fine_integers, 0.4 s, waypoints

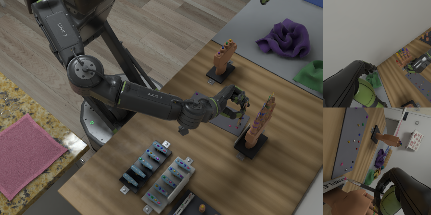R 662 -30 910, 77 48 -42, -57 81 -11, 1, tips 17 39 107, 18 56 110, 4 55 115, -10 43 56, -22 42 51. L 522 96 1201, 0 0 -100, -100 0 0, 96, tips 15 12 123, 21 -106 124, 4 -106 125, -13 -107 122, -28 -104 102. Base. Camera 834 -586 1757, -38 40 -84, 77 64 -4
66178,-3029,91010,-6798,18986,2800,123,1720,3908,10725,1833,5551,10999,403,5511,11497,-1007,4263,5635,-2181,4202,5123,52191,9562,120096,22214,-22189,-33,9600,1507,1198,12309,2108,-10565,12424,399,-10619,12530,-1252,-10690,12154,-2813,-10438,10222,0,0,0

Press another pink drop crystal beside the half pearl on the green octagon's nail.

65124,-6172,93086,-3017,19796,396,50,1974,5574,9362,2380,3425,9252,459,4974,11170,-1016,4274,5608,-2142,4210,5132,52176,9532,120107,22221,-22192,-51,9600,1507,1198,12309,2108,-10565,12424,399,-10619,12530,-1252,-10690,12154,-2813,-10438,10222,-12,10,0
